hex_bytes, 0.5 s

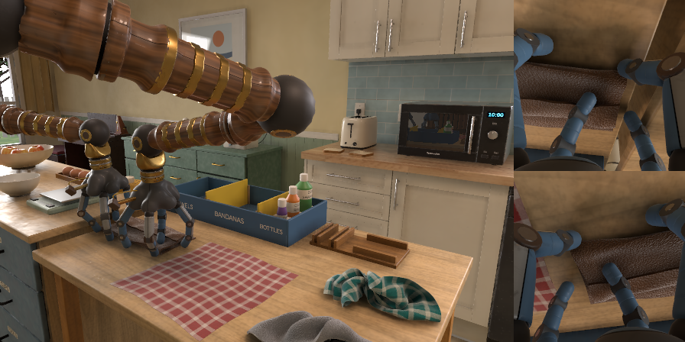R -268 415 942, 0 100 8, -1 -8 100, 45, tips 0 -45 179, 85 0 179, 0 20 179, -69 0 179. L -441 413 1071, 8 100 4, -96 9 -25, 45, tips 0 45 179, 85 0 179, 0 -20 179, -69 -2 179. Base. Camera 437, 0 23 97, 100 0 0

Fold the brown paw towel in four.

7FC7FD807800800800C768008487F68008008008008008008008008007FF7FE80B800800800C4F8008007F28008008008008008007BB862801800800800
